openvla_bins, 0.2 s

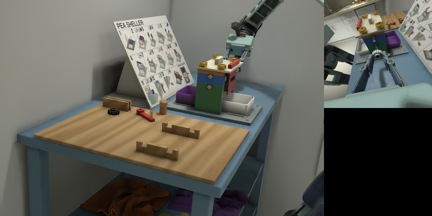R 247 -138 1444, -37 70 -61, -92 -18 35, 31. Base. Camera 1262, 6 -95 -31

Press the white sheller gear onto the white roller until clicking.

126 132 125 128 128 128 2 128 128 128
